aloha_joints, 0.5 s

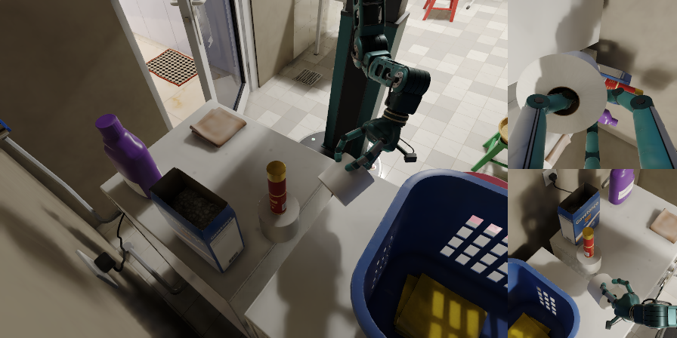R joints -44 29 84 -19 -90 69, 586 270 167, 87 -30 -40, 27 -39 88, 35, tips 0 -28 151, 22 13 152, -21 12 151. Torso joints 749. Camera 1070 430 782, -43 -44 -79, -63 77 -9
[-0.766, 0.503, 1.464, -0.333, -1.566, 1.210, 0.24, 0.000, -0.028, 0.151, 0.022, 0.013, 0.152, -0.021, 0.012, 0.151, 0.749]

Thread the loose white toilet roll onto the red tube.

[-0.649, 0.514, 1.594, -0.130, -1.737, 1.419, 0.14, 0.000, -0.021, 0.149, 0.020, 0.008, 0.150, -0.019, 0.006, 0.149, 0.749]
